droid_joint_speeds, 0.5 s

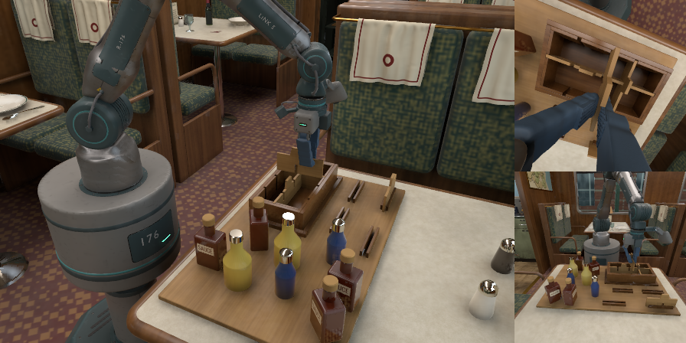R joints -33 24 108 0 48 20, 459 273 124, 0 0 -100, -22 98 0, 5. Torso joints 49. Base. Camera 901 -526 619, -52 69 -50, 80 60 -1

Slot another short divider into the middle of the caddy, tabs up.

[0.00, 0.02, 0.04, 0.00, -0.06, 0.08, 1.00, 0.000, 0.000, 0.000, 0.000]
